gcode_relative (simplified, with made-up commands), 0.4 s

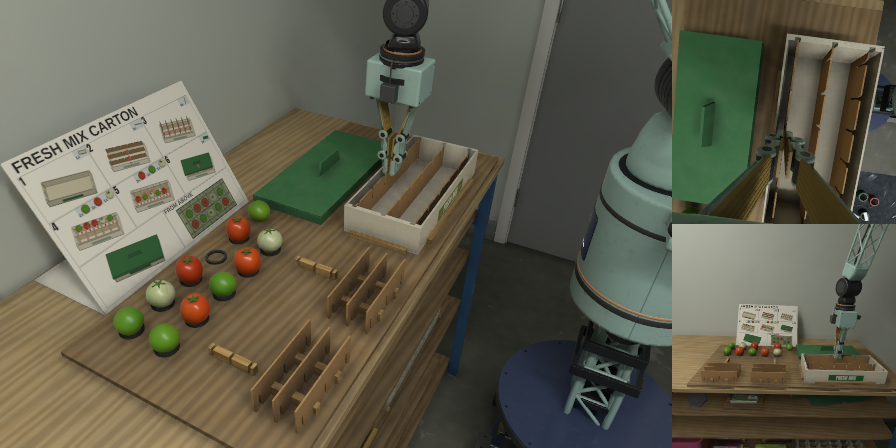R 574 167 91, 2 0 -100, -100 0 -2, 2. Base. Camera 161 1184 695, 39 -72 -58, -88 -48 1

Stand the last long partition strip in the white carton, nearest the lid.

G91 G1 X-0.7 Y0.2 Z0.3 A0.0 B-0.2 C0.0 S12.8
